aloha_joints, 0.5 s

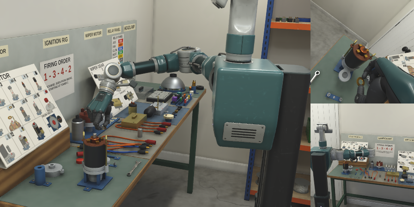R joints 86 70 -95 95 119 -59 -60, 506 -261 162, 0 0 -100, 27 96 0, 9, tips 17 30 107, 18 63 108, 6 45 63, -10 43 55, -22 42 51. Torso joints 780. Base. Camera 158 1017 656, 11 -95 -28, -99 -13 4
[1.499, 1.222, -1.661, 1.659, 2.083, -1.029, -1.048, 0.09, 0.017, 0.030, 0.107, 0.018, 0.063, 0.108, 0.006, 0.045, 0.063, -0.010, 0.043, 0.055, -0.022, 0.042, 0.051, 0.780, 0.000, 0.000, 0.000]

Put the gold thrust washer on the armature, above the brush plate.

[1.592, 1.054, -1.676, 1.766, 2.023, -1.000, -0.816, 0.00, 0.017, 0.033, 0.105, 0.019, 0.058, 0.105, 0.006, 0.044, 0.063, -0.010, 0.043, 0.056, -0.022, 0.042, 0.050, 0.778, 0.000, 0.000, 0.000]
